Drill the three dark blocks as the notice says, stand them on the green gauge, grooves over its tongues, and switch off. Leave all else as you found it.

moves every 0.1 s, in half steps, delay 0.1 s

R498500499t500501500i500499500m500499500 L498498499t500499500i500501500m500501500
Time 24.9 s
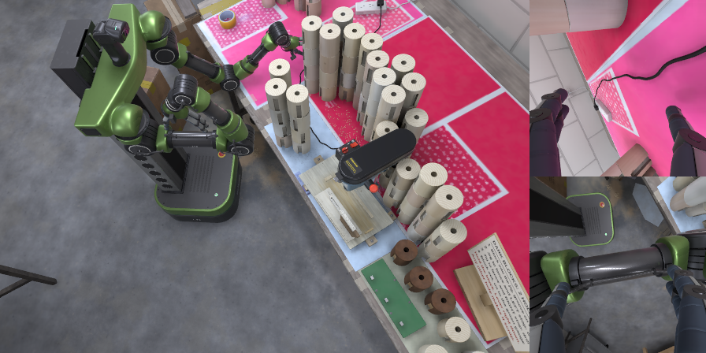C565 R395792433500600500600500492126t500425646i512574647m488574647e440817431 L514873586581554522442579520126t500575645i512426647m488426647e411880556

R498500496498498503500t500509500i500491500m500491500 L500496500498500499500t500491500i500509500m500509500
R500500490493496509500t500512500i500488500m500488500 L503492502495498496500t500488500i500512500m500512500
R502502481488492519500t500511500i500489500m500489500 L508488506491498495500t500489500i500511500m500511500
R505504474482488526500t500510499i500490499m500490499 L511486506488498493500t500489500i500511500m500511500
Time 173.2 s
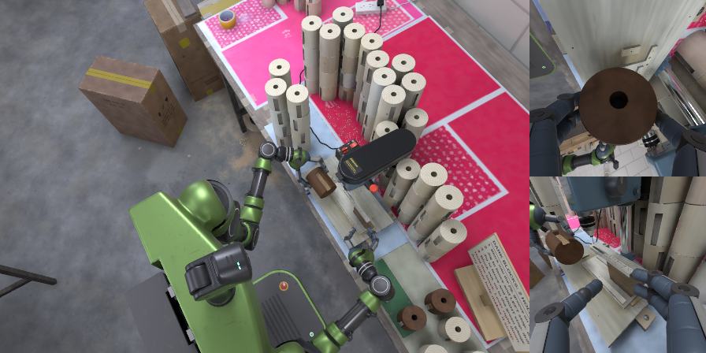C565 R550861348515538591599500484040t500471645i512528646m488528646e494843238 L512868410561564454578458546074t500546645i512454646m488455646e440842344

R501500496 L500496497
R502500494 L499496494
hold
hold
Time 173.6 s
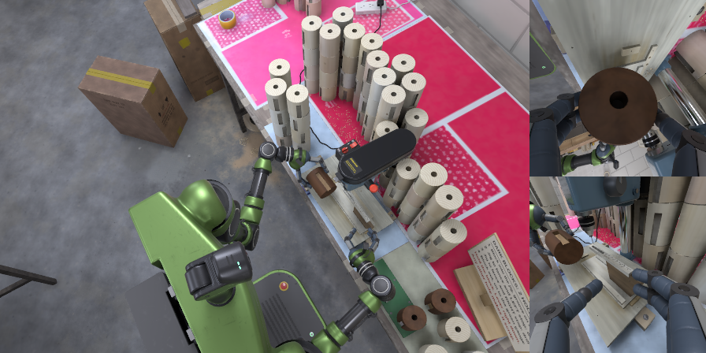C565 R550861348515538591599500484040t500471645i512528646m488528646e494843238 L512868409561564454579458546074t500546645i512454646m488455646e440842344

hold
hold
R498498499
hold
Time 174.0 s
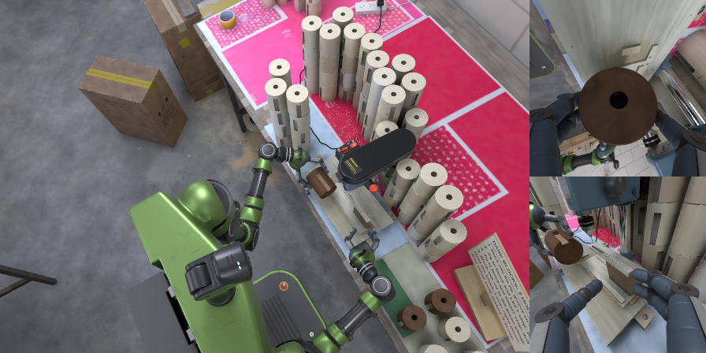C565 R550861348515538591599500484040t500471645i512528646m488528646e494843238 L512868409561564454579458545074t500546645i512454646m488455646e440842344

hold
hold
L513504506498500499500
L529510515497502498500
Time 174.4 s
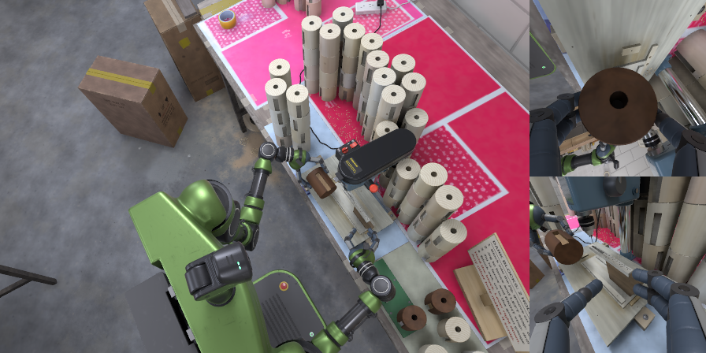C565 R550861348515538591599500484040t500471645i512528646m488528646e494843238 L512868409561564454578458546074t500546645i512454646m488455646e440842344

L546518526
L556522532498504496500
L552526528498502496500
L544528522497502498500
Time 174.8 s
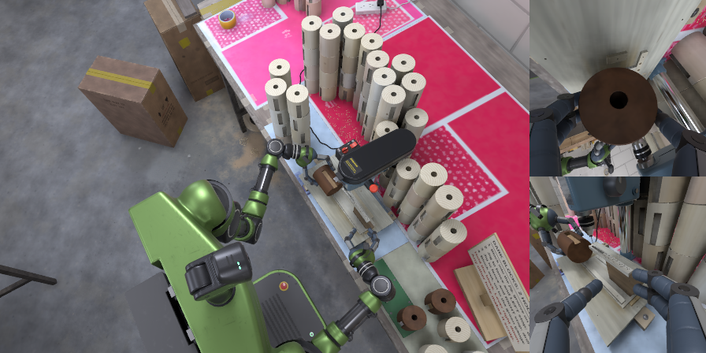C565 R550861348515538591599500484040t500471645i512528646m488528646e494843238 L520872414561562451579458545074t500546645i512454646m488455646e443841350

L531528512
L521528506
L510520500
hold
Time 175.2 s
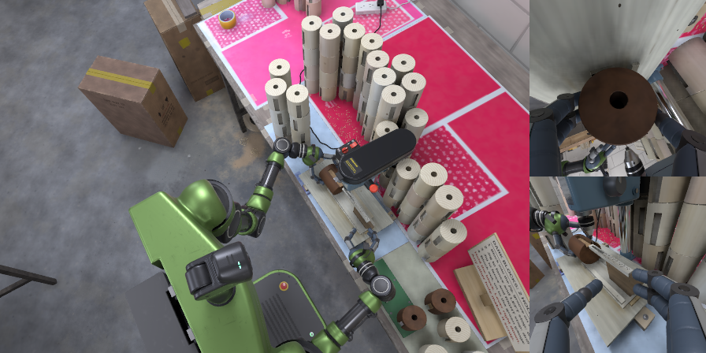C565 R550861348515538591599500484040t500471645i512528646m488528646e494843238 L526878416561561450579458545074t500546645i512454646m488455646e446840356

hold
hold
hold
hold
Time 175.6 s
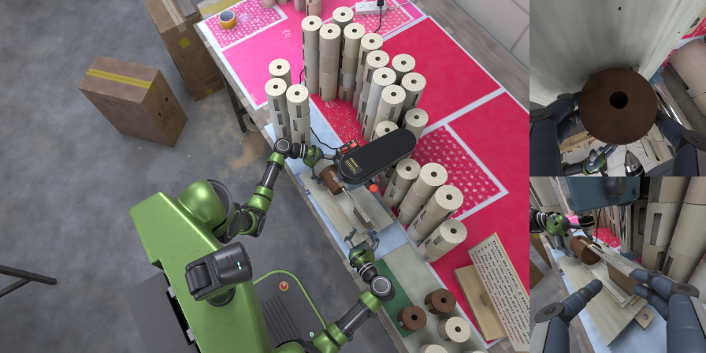C565 R550861348515538591599500484040t500471645i512528646m488528646e494843238 L526878416561561450579458545075t500546645i512454646m488455646e447839356

hold
hold
hold
hold
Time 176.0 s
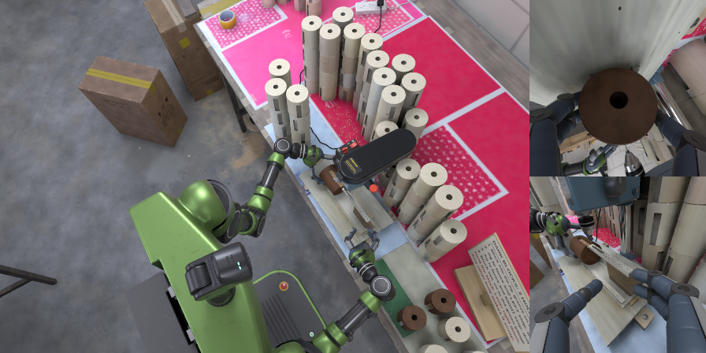C565 R550861348515538591599500484040t500471645i512528646m488528646e494843238 L526878416561561450579458545075t500546645i512454646m488455646e446839356

hold
hold
hold
hold
